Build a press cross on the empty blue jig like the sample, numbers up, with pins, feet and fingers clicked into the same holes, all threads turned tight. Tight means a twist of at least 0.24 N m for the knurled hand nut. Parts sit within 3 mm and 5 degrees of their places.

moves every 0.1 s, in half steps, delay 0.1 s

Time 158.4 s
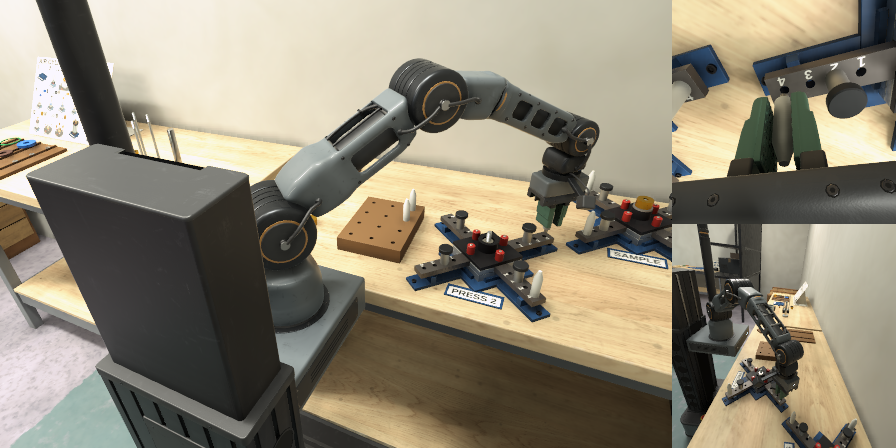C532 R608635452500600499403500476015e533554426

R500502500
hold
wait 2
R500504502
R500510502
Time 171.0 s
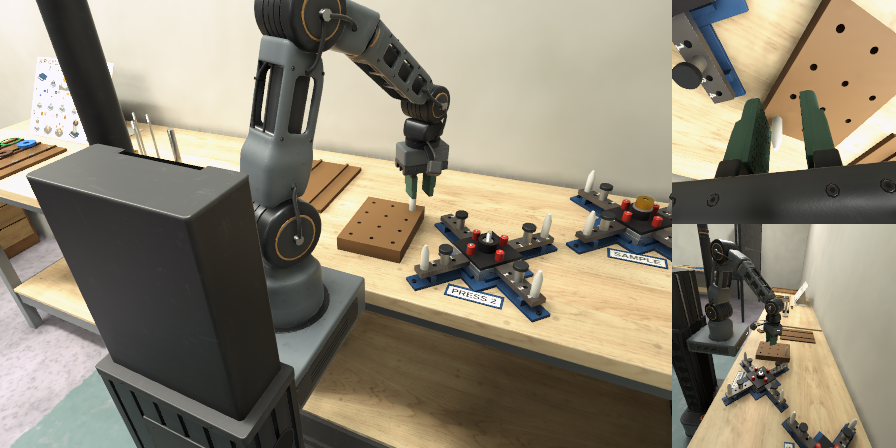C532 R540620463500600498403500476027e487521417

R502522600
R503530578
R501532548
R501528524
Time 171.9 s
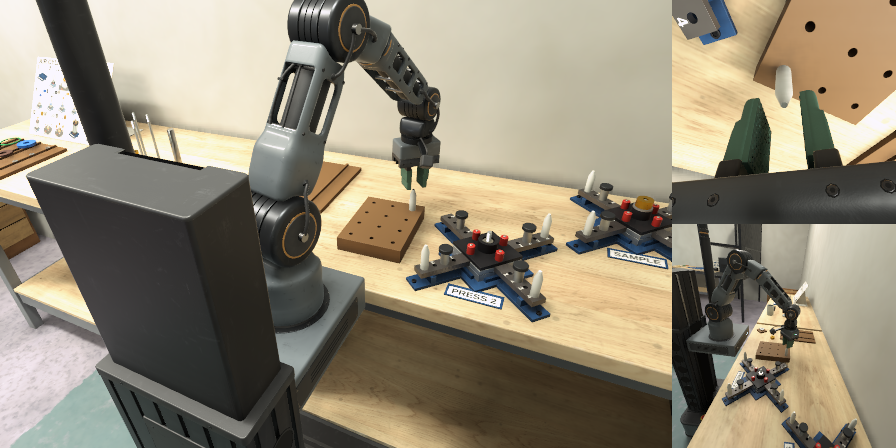C532 R541627487500600499403500476027e496529434

R500530500
R500546500
R500554500
R500546500
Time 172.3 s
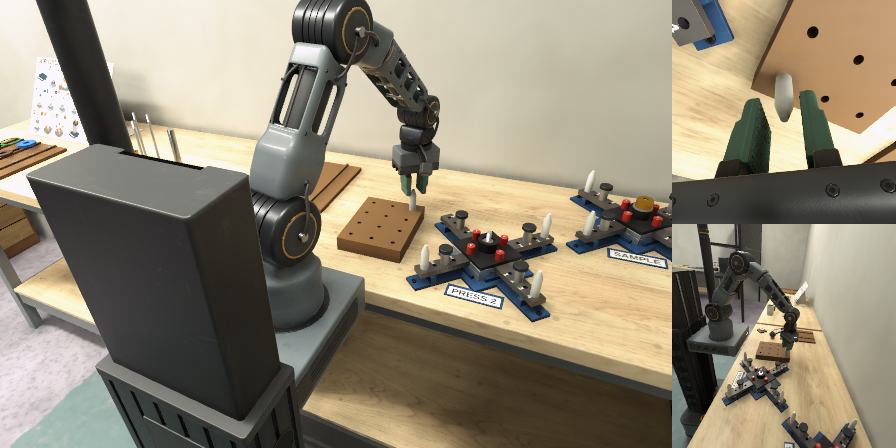C532 R541633487500600499403500476027e498531436

R500530500502500500482
R500516500
hold
R500502500
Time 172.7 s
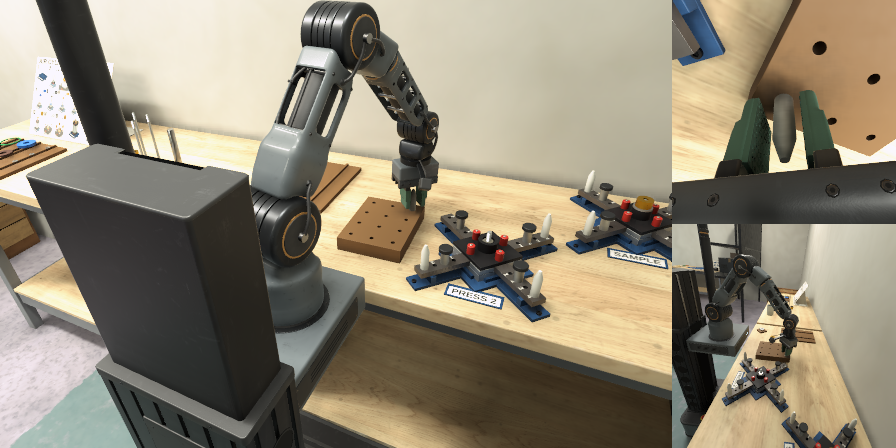C532 R541640487500600500403500476027e500533439

hold
hold
hold
hold
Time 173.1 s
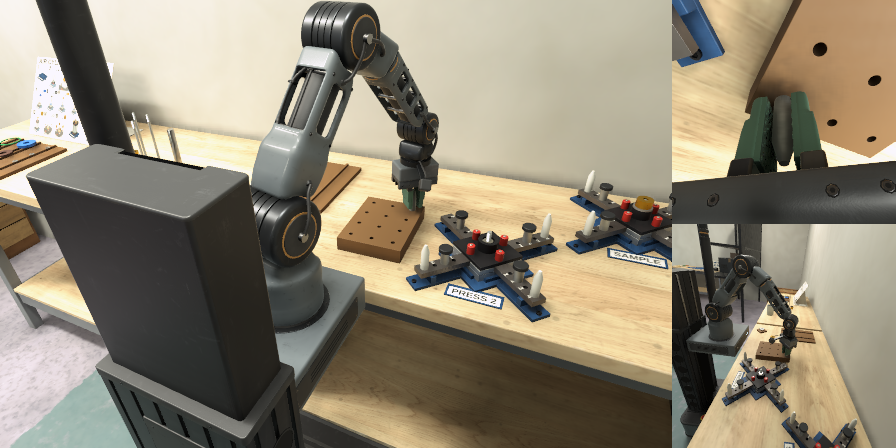C532 R541641487500600500403500476015e501533439

R500500500500500500494
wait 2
R500494500
R500486500
R500474500
R506464496
R537460478
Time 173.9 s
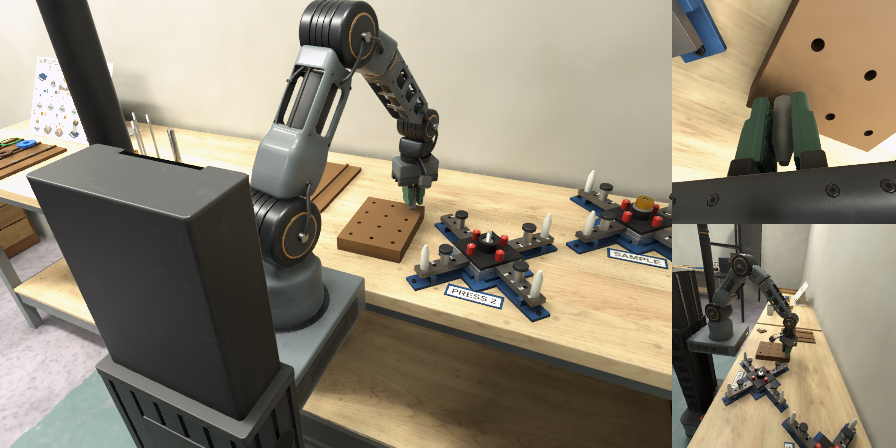C532 R541638487500600500403500476015e499532437

R573462458
R585478451
R577496454
R554510469
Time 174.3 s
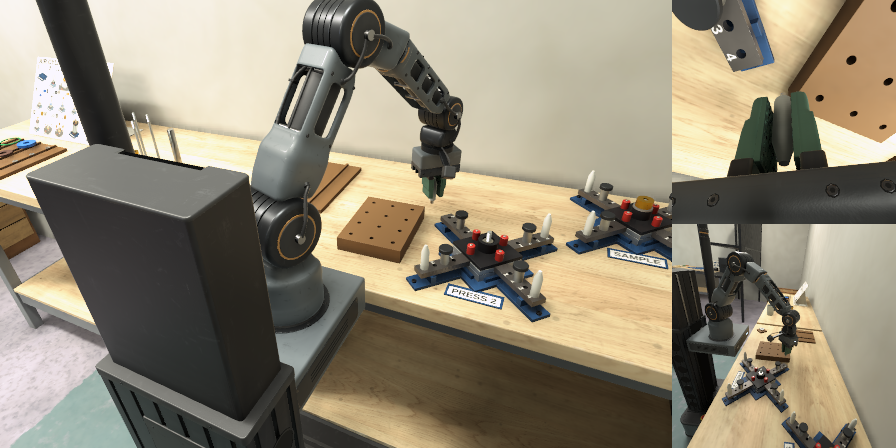C532 R554630480499600501403499476015e502531432

R531516484
R512518493
R504514498
R500510500
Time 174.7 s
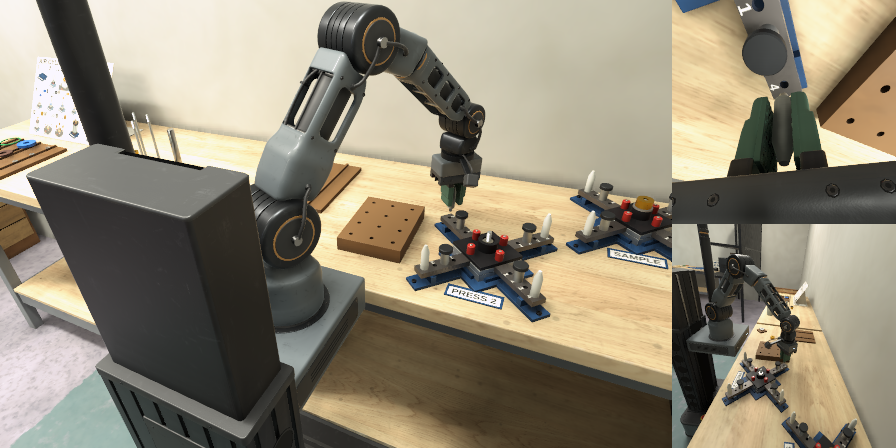C532 R562633475500600500403500476015e507534432

R498508502
R498506502
R500504500
hold
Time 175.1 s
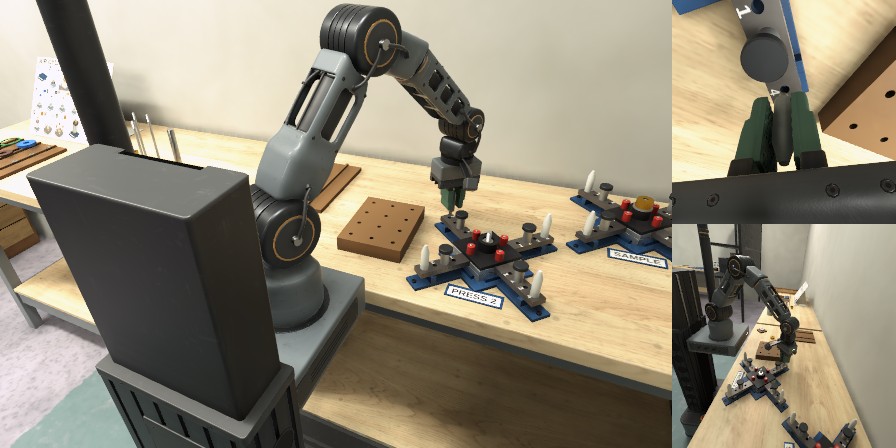C532 R561635475500600500403500476015e508534433

hold
hold
R498504502
R498510502
R498514500
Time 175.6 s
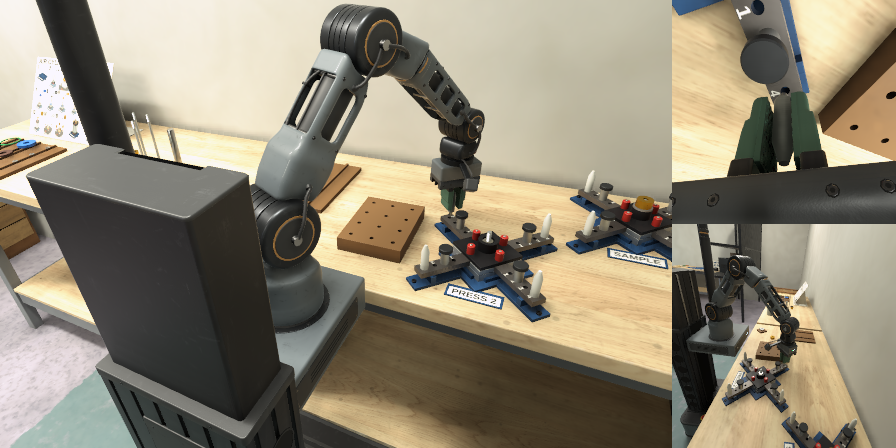C532 R561636475500600500403500476015e508534433

R500512500
R500510500
R500510500
hold
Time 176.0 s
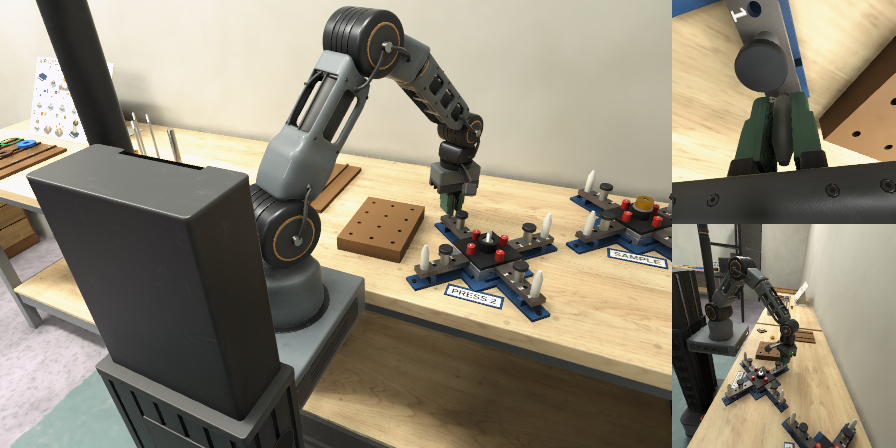C532 R561638476500600500403500476015e509535434

hold
hold
R500506500
R500512500
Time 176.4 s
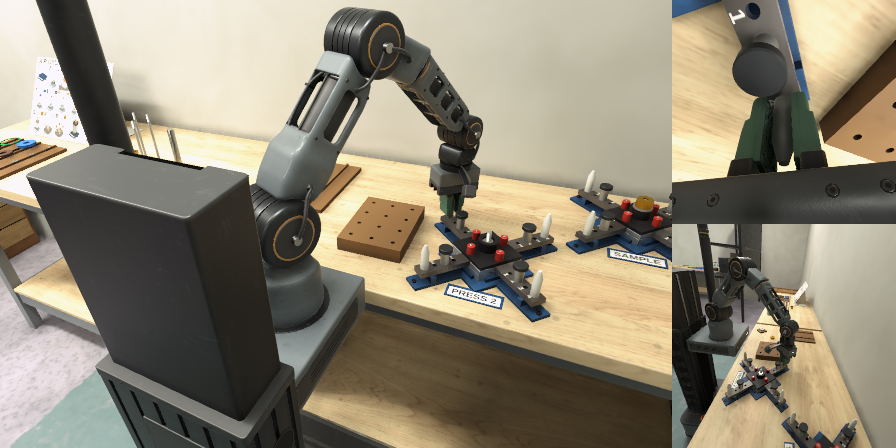C532 R561639475500600500403500476015e509536434

R500516500
R500518500
R500524500
R500526500
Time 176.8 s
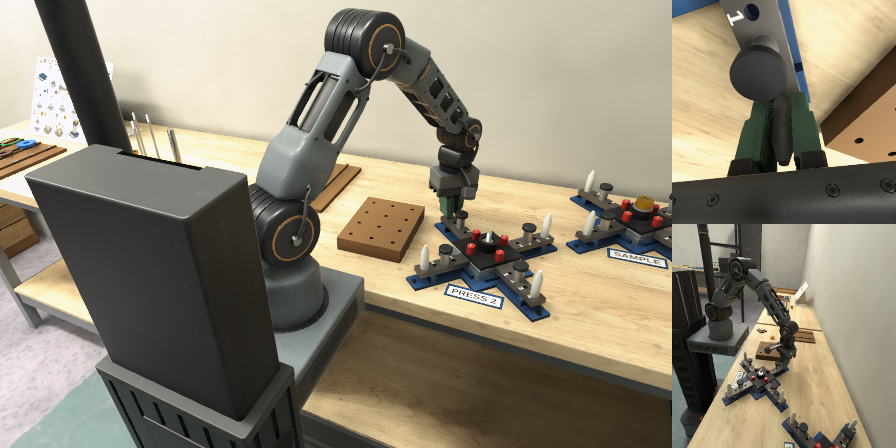C532 R561640476500600500403500476015e510536434

R500528500
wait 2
R500514500
R500502500498500502510
R500500500500500502509
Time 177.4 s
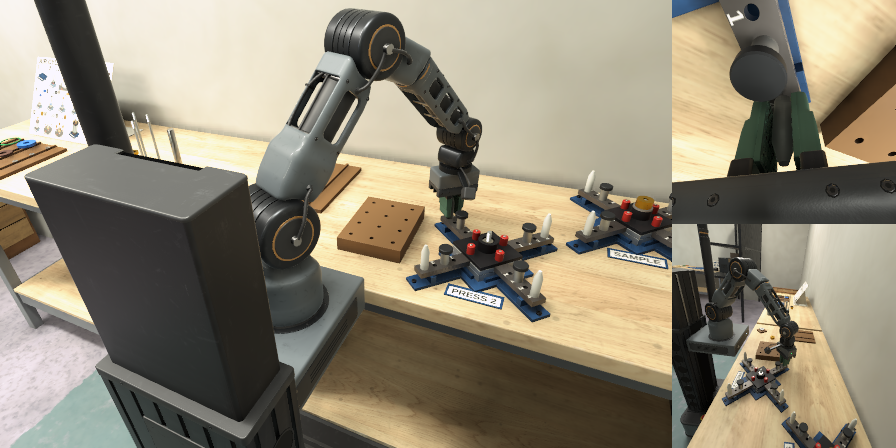C532 R561640476500600500403500476015e510536434

R500500500500500500500
hold
R500496500
R500484500
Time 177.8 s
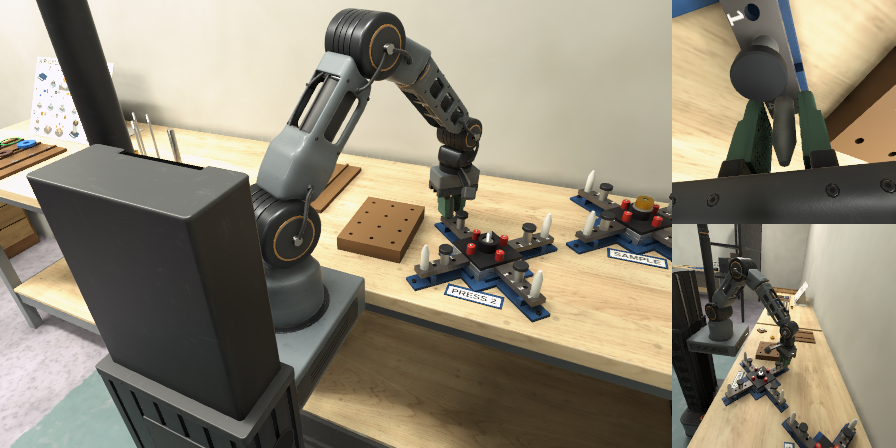C532 R561640476500600500403500476024e510536434

R500468500
R500444500
R492426500500498500526
R454432499500484500500
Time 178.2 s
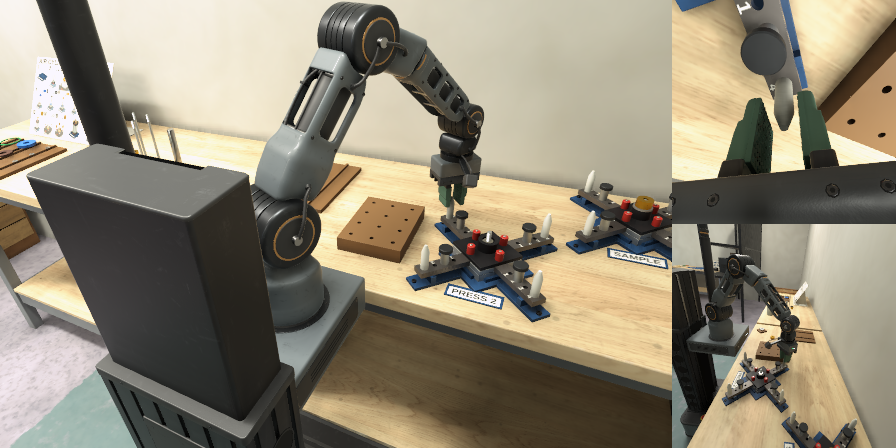C532 R561631476500600500403500476024e507533432

R412452499500468502500
R386478501500460502500
R378500501500460500500
R376514501500460500500
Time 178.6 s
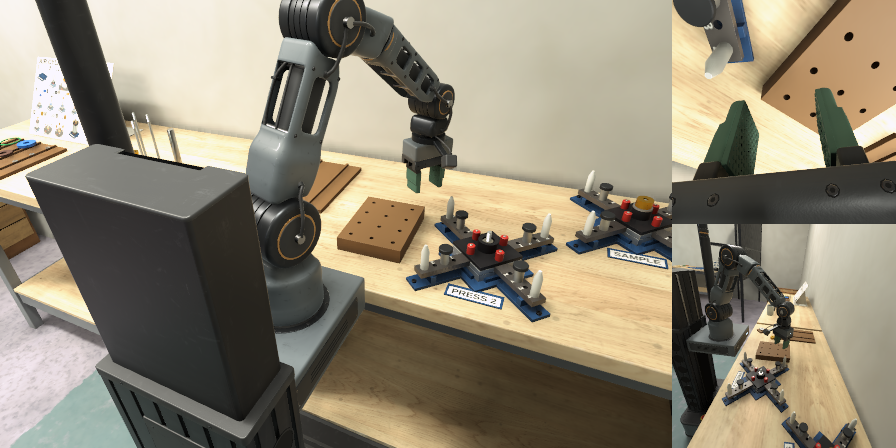C532 R545622476500600500409500458048e494525426

R374518499500460500500
R374520499500460502500
R376520501500460502500
R376520501500458502500
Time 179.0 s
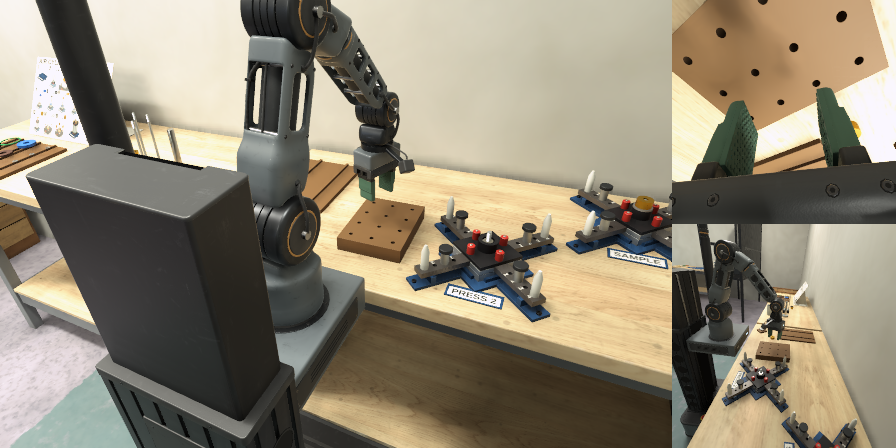C532 R515626476500600500428500430050e482521421

R376520501500458502500
R374520501500460502500
R376520501500460500500
R376520501500460500500
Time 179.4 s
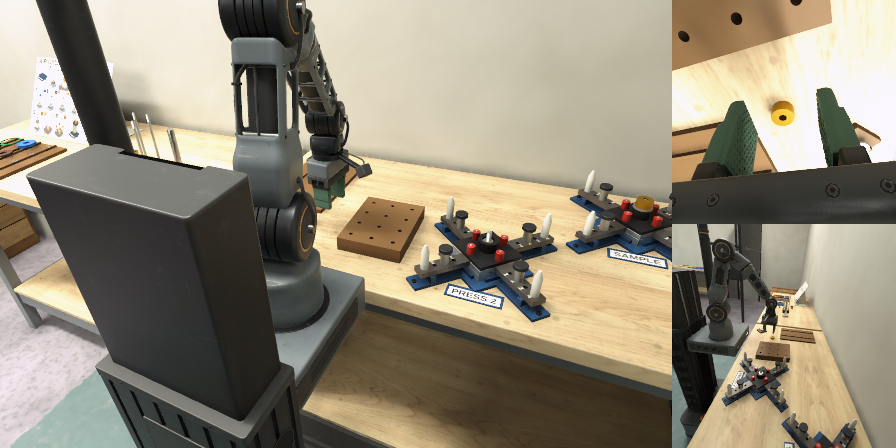C532 R488630477501600500453500412050e475520418

R376520501500460502500
R376524501500460502500
R380530501500460502500
R396536502500464502500
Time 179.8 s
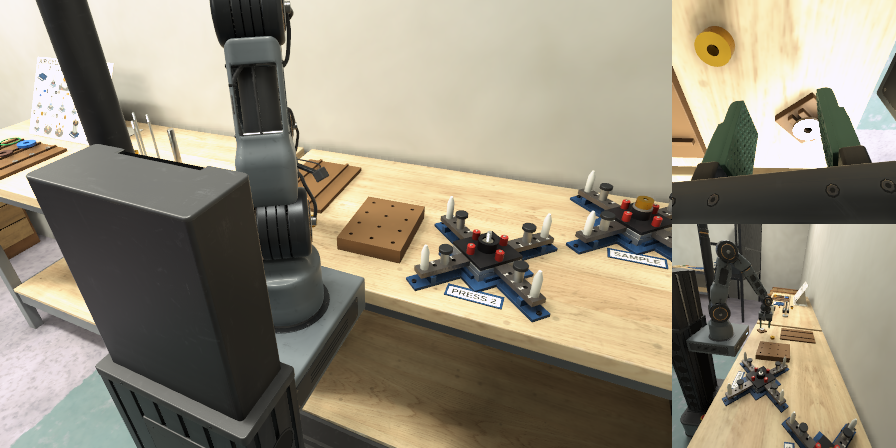C532 R461635477501600500481500402050e469520420

R418538501500470502500
R448536501500480502500
R474530500500488502500
R490518501500494502500
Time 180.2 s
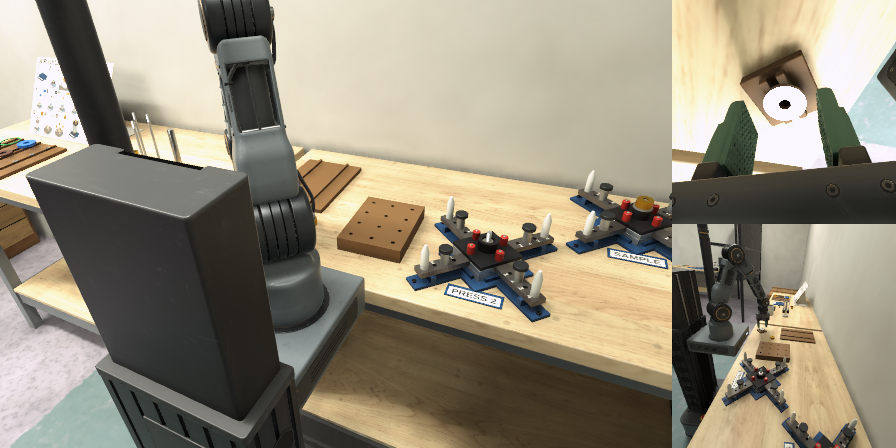C532 R446642477501600500500500400050e463523429

hold
hold
hold
R498508500
R498516500
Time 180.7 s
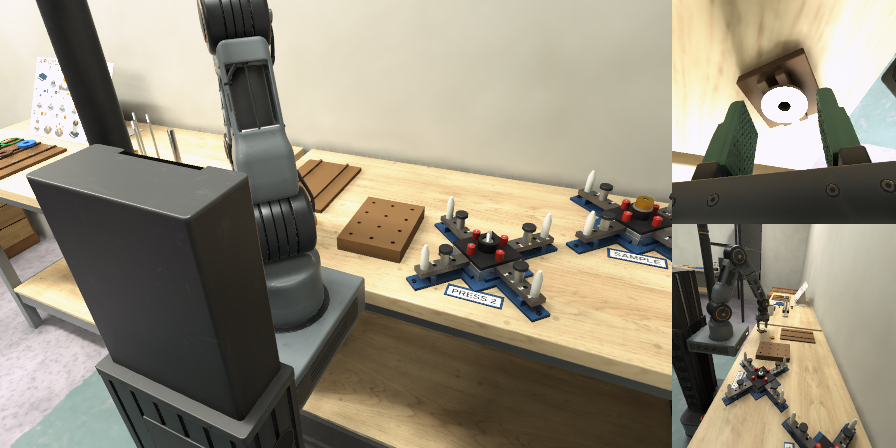C532 R445644477500600500502500400050e461524431

R498516500500498500500
R498512500502498500479
R500508500
R500506500
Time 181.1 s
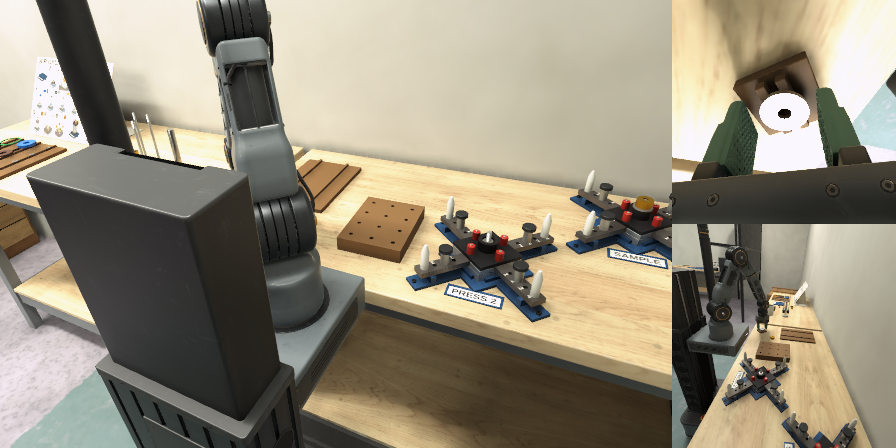C532 R445647477500600500503500400050e460525433

hold
hold
hold
hold
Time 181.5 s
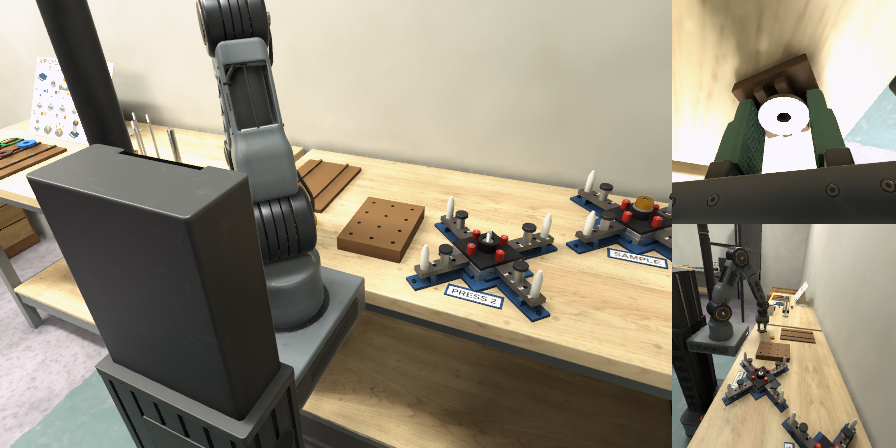C532 R445647477500600500503500400036e460525434

hold
hold
R500486500500500500504
R506472500
R534456496500490500500
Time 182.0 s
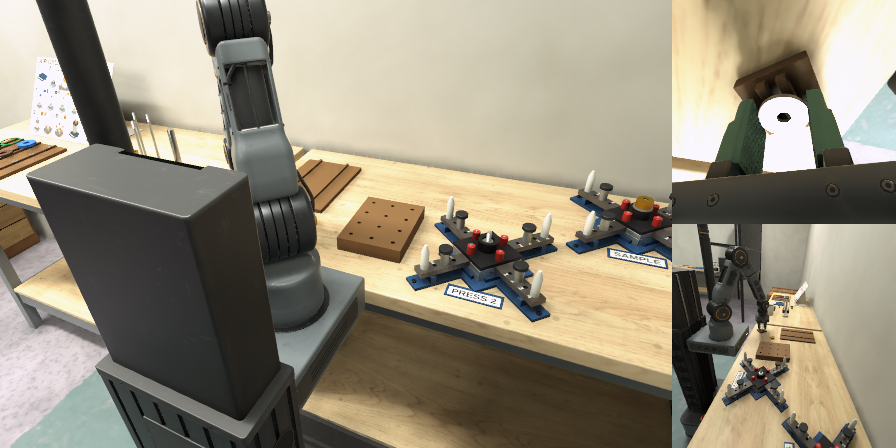C532 R445645477500600501503501400036e460525433

R568446494498480500500
R599454490498476500500
R619470487500472500500
R627480483500472500500
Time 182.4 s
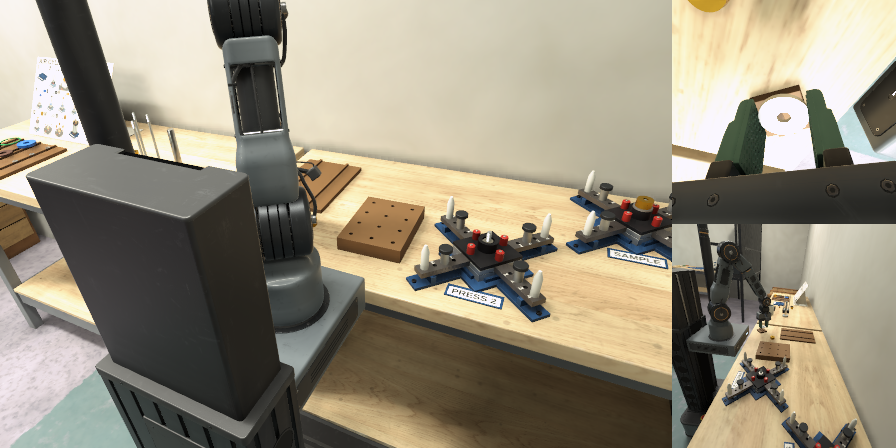C532 R461636476499600500517500401036e468521422

R627486480500472498500
R628488478500470498500
R628488478500470498500
R628488474500472498500
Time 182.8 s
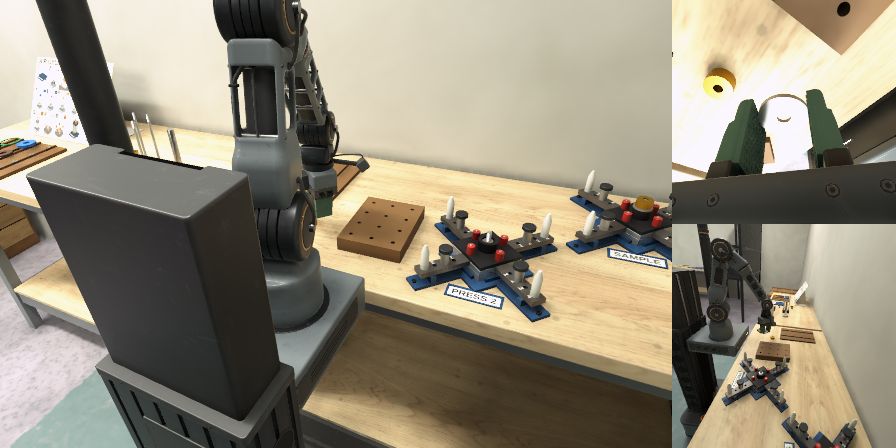C532 R489632471499600501538501407036e474519416

R626490471500472498500
R626490467498470498500
R626488467498470498500
R626488463500472498500
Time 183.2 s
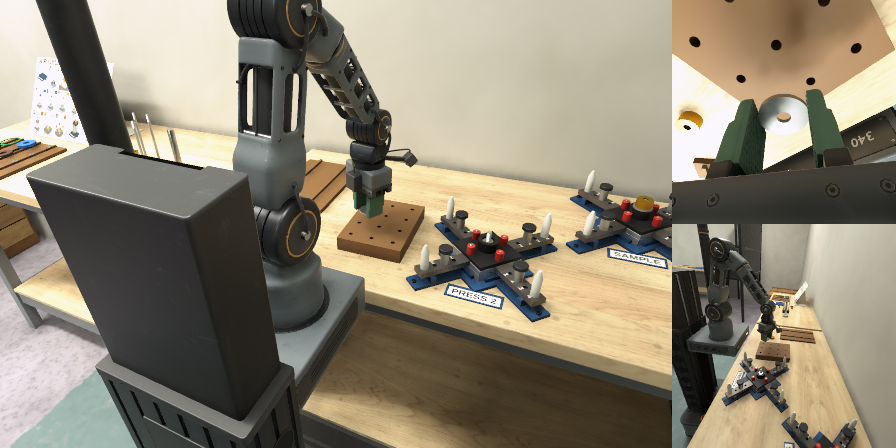C532 R516630464499600500557501418036e479520415

R625488459500472498500
R625488457500472498500
R623490455500470498500
R621490451500470498500
